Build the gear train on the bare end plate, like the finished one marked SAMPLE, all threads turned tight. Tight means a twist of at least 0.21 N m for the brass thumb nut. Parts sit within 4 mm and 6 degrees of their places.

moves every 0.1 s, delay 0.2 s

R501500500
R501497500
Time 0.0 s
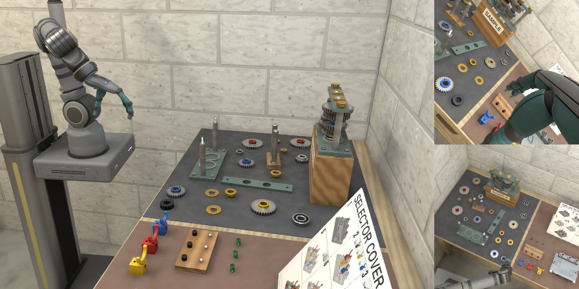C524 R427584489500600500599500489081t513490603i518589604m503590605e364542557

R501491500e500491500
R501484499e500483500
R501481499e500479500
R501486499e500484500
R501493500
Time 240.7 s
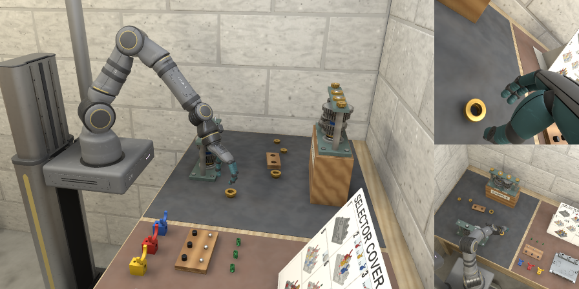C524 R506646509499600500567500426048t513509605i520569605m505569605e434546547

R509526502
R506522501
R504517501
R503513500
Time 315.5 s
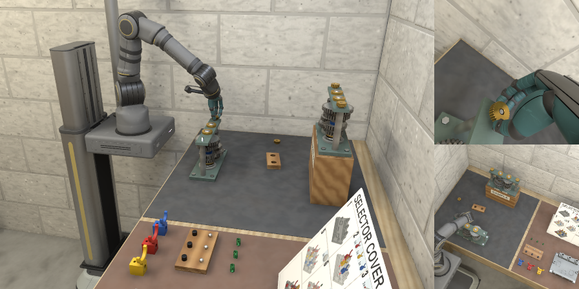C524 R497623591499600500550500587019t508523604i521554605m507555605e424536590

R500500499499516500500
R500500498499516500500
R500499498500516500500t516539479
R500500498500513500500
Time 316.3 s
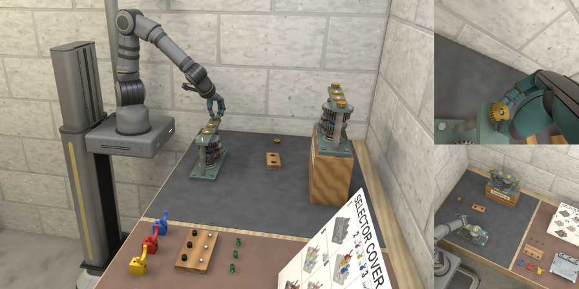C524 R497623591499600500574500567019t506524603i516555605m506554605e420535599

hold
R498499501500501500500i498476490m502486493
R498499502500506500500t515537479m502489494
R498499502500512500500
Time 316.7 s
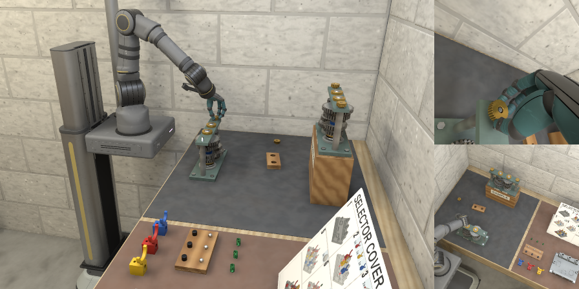C524 R498623590500600500575500566016t509525603i520556606m502550603e420535599

R497499503500516501500m500487494
R497499505500517501500t512535480m501490495
R499499502500498500500t507533481i504477491m501491495
hold
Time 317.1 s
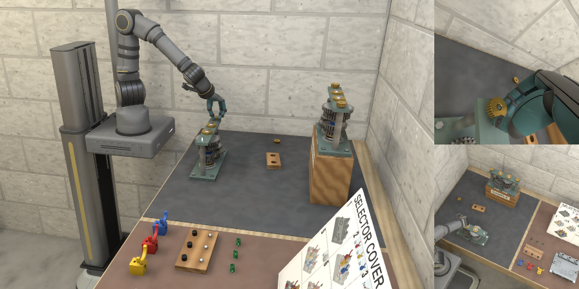C524 R498623589500600500583500556010t511528603i513556605m503545601e418535603

hold
Rt509530483i504475491m500493497
Rt509524486
hold
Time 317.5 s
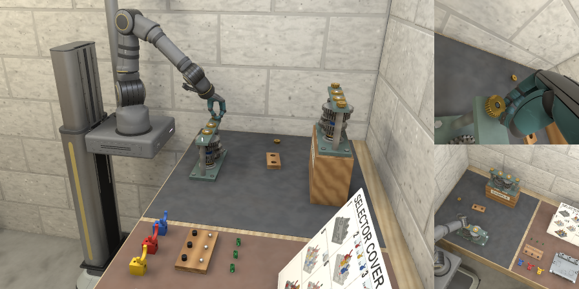C524 R498623588500600500581500558000t508538599i513554605m504542599e419535601

Rt509525485i503476490m500490495
R496496505
R496492506i502477491
R494489506t506515492i500482493m499495497
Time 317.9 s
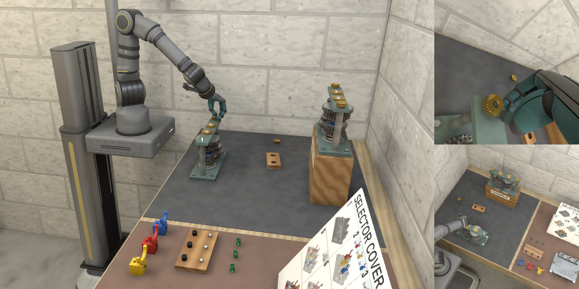C524 R499623588501600499582500558000t510540599i517553606m505544602e419535601

R492486505t502492502i500500498m500508501
Rt502474505i500512499m501517502
R494492502t500470506i501516500m501518502
Rm500515502
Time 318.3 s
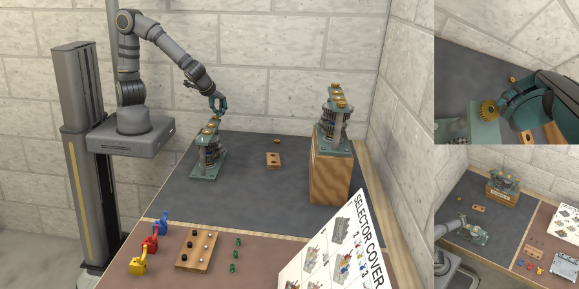C524 R497619590500600500581500559013t513530602i519556605m506555604e417535604

hold
Ri500502500
hold
hold
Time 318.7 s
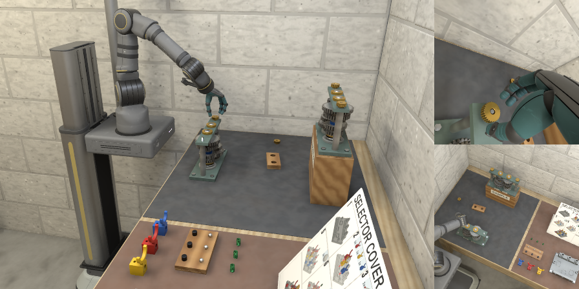C524 R497619590500600500581500559040t513513605i520566605m505566605e417535604

hold
hold
hold
R501500499
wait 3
Ri500499500
hold
R501499499
R506494501
R514490504t500501500
R529493510t500505500i500498500m500497500
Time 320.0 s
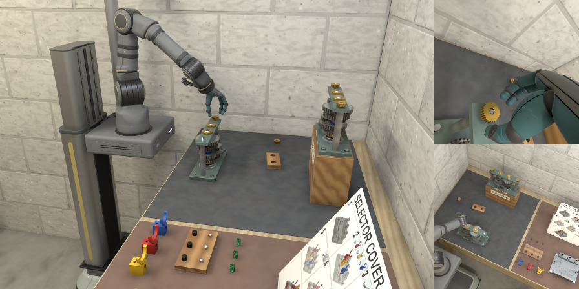C524 R498618590500600500581500559041t513512605i520566605m505566605e418535604

R544501515t500501500i500499500m500499500
R556511518501500500500
R563517520t500499500
R565523521
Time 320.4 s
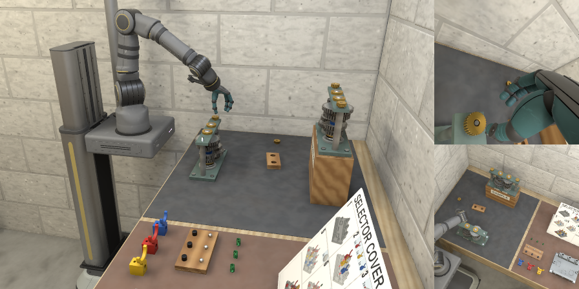C524 R510618594499600500580501559038t513514605i520565605m505564605e424535594

R565526522
R564530523
R564531523
R563533522
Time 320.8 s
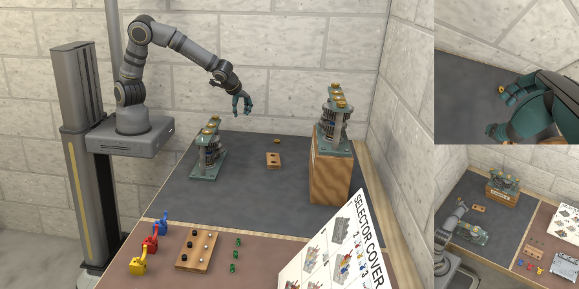C524 R528624600499600501580500559038t513514605i520565605m505565605e442544580

R562534521
R559535521
R556534520
R546532516
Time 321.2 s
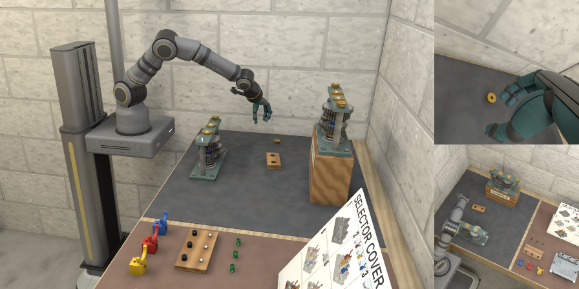C524 R549635607499600501580500559038t513514605i520565605m505565605e461558581

R534527511
R519518506
hold
R503503500
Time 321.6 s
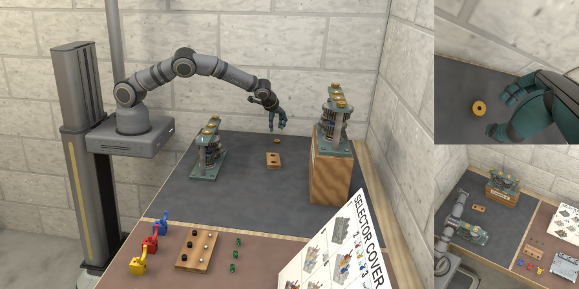C524 R564646612499600500580501559038t513514605i520565605m505565605e472572586

hold
hold
hold
hold
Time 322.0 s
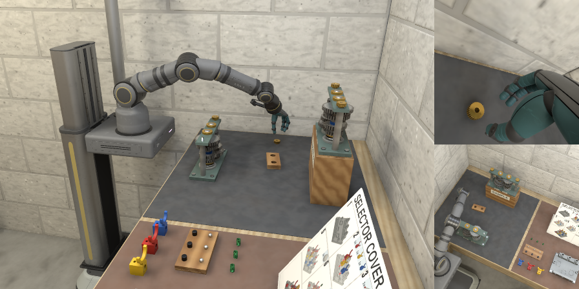C524 R565647612500600500581500559038t513514605i520565605m505565605e472574586

hold
R499498500
hold
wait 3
R499510503
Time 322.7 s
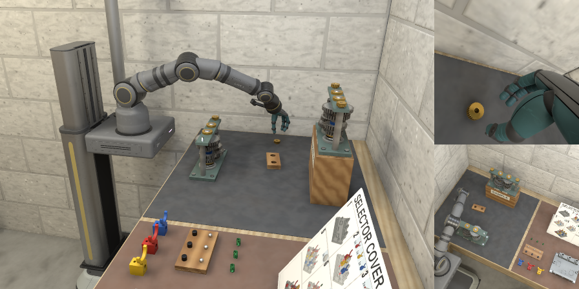C524 R565646613500600500581500559038t513514605i520565605m505565605e472573586

R498521507
R498530510
R498532509
R499528507
R499522505
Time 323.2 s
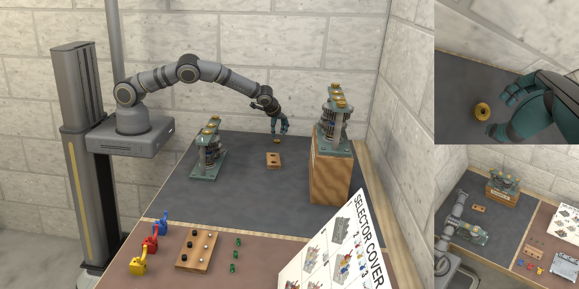C524 R565653615500600500581500559038t513514605i520565605m505565605e474577587

R499513503
hold
hold
Rt500503500i500497500m500497500
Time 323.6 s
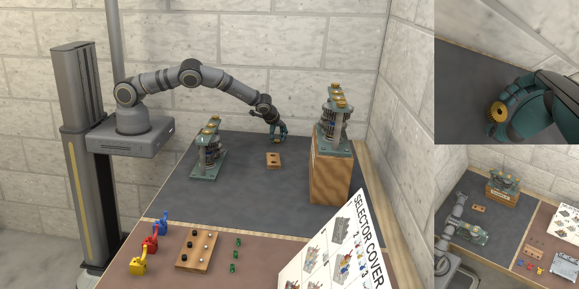C524 R564660617500600500581500559038t513514605i520565605m505565605e475580588

R500500499t500505500i500495500m500495500
Rt500505500m500495500
Rt500505500i500495500m500495500
Rt500504500i500495500m500495500
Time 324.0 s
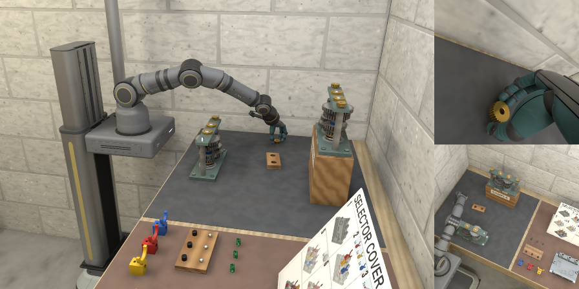C524 R564660617500600500581500559030t513518605i520560605m505560605e475580588

Rt500504500i500495500m500495500
Rt500505500i500495500m500495500
Rt500504499i500498499m500498499
Rt501512497i499496499m500496498
Rt502519494i499492497m500492496
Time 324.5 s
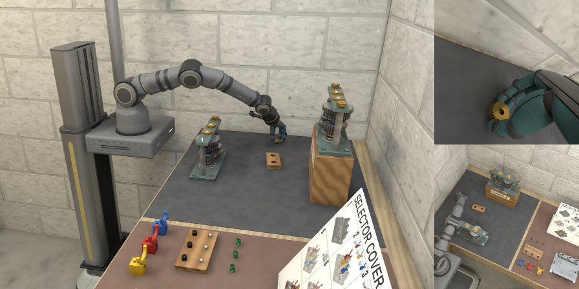C524 R564660617500600500581500559023t513520605i520556606m505556606e475580588

Rt502521493i499491497m500491496
Ri499489497m500490496
hold
hold
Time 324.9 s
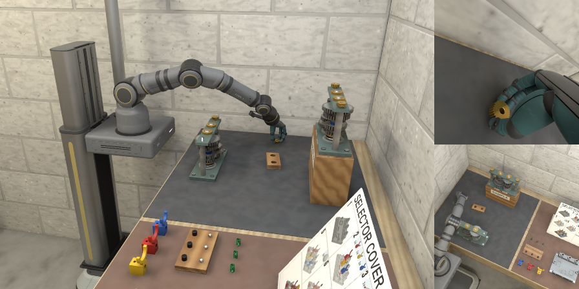C524 R564660617500600500581500559021t513523604i521556605m505556605e475580588

R498491498
R494483494500499500500
R485475484500498500500
R474472474500496500500
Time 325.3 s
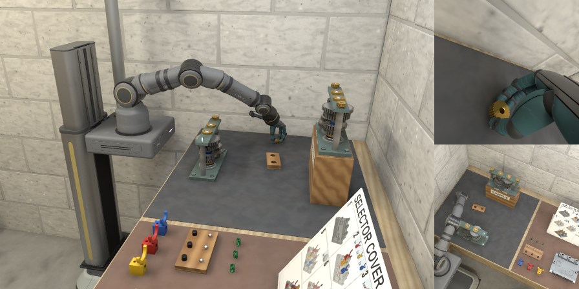C524 R564658616500600500580500559021t513523604i521556605m506556605e474578587

R465469465500494500500
R459469459500493500500
R455470456500493500500
R454471454500493500500
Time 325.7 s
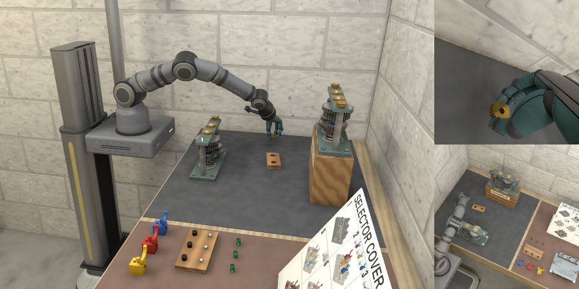C524 R556650608500600500578500563021t513523604i521556605m506556605e466567578

R453472454500493500500
R453472453500493501500
R453473453500493501500
R453473453500492501500
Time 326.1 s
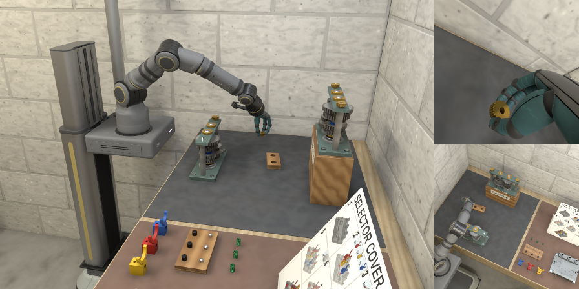C524 R541641593501600500573499569021t513523604i521556605m506556605e452557568

R453473453500492501500
R453473454500492501500
R454473454500493501500
R454473454500493501500
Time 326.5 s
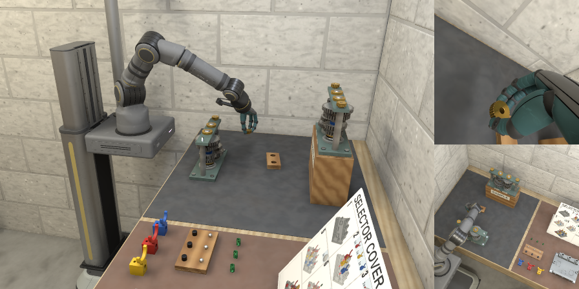C524 R525632578500600500567500575021t513523604i521556605m506556605e438550564

R454473453500493500500
R453474453501493500500
R453475452501493500500
R453477452500493501500
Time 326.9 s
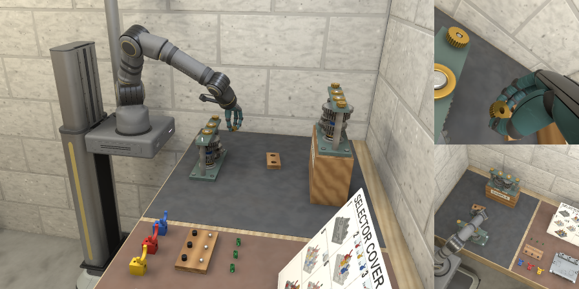C524 R510623563501600499561500579021t513523604i521556605m506556605e427546565

R453482452500493501500
R455488454500493501500
R464498463500494500500
R475507474500495500500
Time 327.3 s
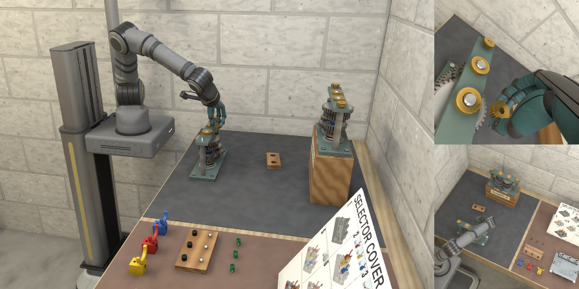C524 R493616546500600500553500585021t513523604i521556605m506556605e420544565

R487509486
hold
hold
R500500500500500501500
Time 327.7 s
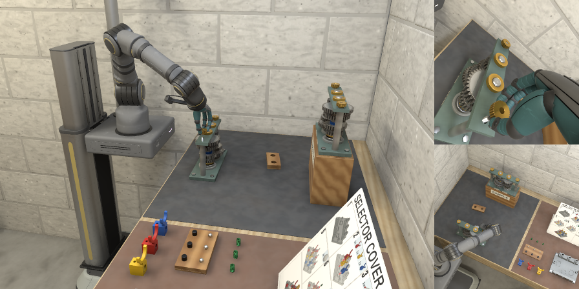C524 R486618540501600500550500587021t513523604i521556605m506556605e419546562

hold
hold
hold
hold
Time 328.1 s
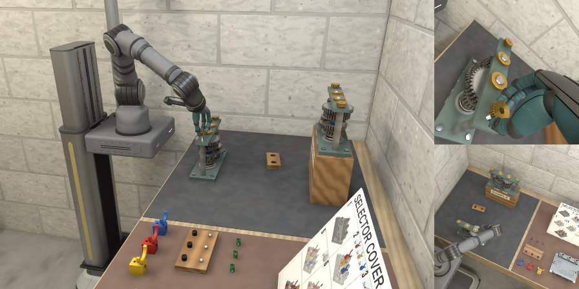C524 R486618539500600500550500587021t513523604i521556605m506556605e419546562

hold
R501500500
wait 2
R501501500
R501504500t503519494i497489497
R501506499
R501507499
R501507499
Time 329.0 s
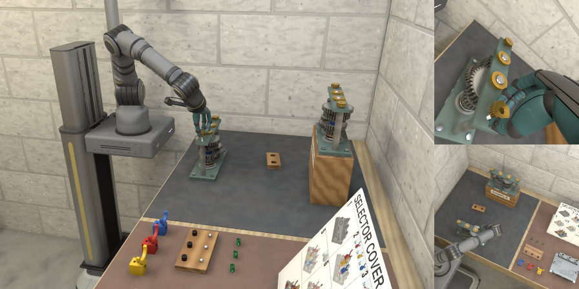C524 R486619539500600500550500587021t514522604i520556605m506556605e419546562

R501507500
R501507500
R500506500
hold
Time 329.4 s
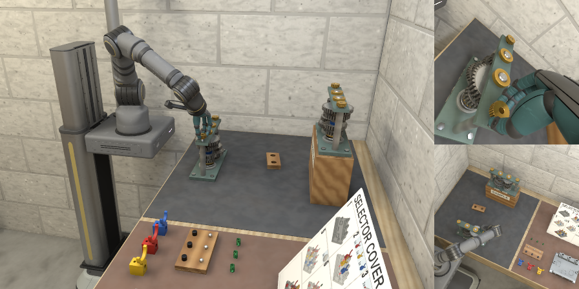C524 R487622539500600500550500587021t515522604i520556605m506555605e419547560

Rt500520494m499491497
R500500500
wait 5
R500500499500508500500t500519494
R500500499500517500500
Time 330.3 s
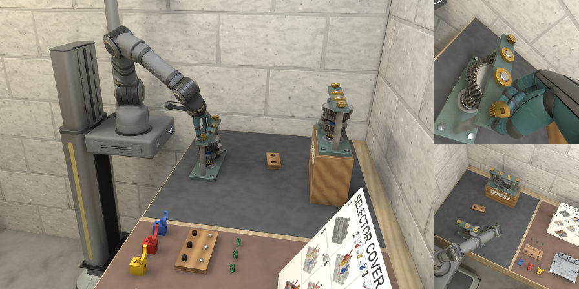C524 R486622539500600500550500587021t514522604i519556605m505555605e419547560

R501500499500531500500t499517495i499489497m501492498
R501500499500542500500i499490497
R501500500500554500500t500516495m500492497
R501501499500559500500t501513497i499493498m500494498
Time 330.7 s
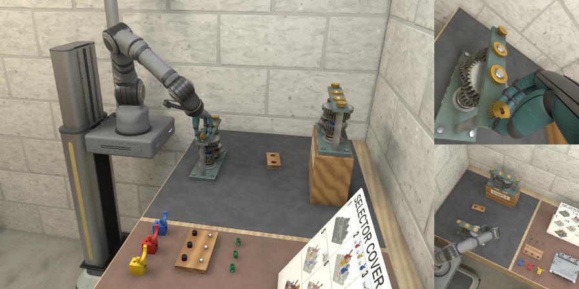C524 R487622539500600500577500564021t512522604i520556605m506556606e417543567

R500501499500548500500t501505499i500498499m499498499
R500501499500532500500t501500500i500501500m500501500
Rt501499500i500502500m500502500
R500500499500506500500t501499500i500502500m500502500
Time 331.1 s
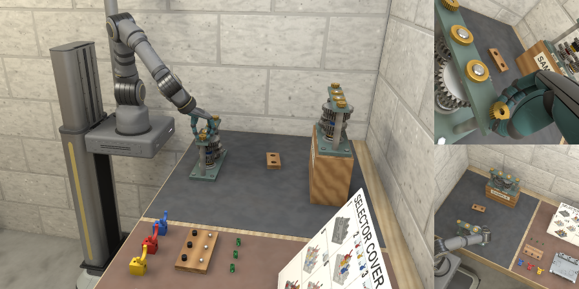C524 R486622539500600500598500520023t512521605i520556605m505556606e417537582

Rt501498500i500503500m500502500
Rt501495500i499505500m500505500
Rt500496500
Rt500498500i500502500
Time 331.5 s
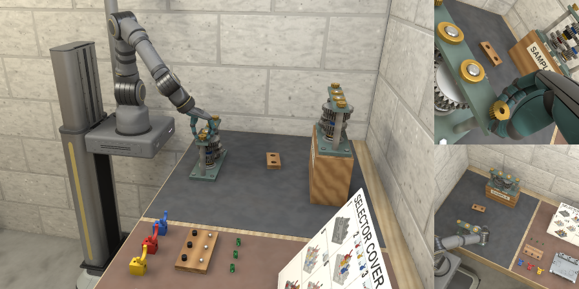C524 R486622539500600500599500515028t513519605i520560605m505559606e417536584

hold
hold
R509501506
R518501511
R523500513
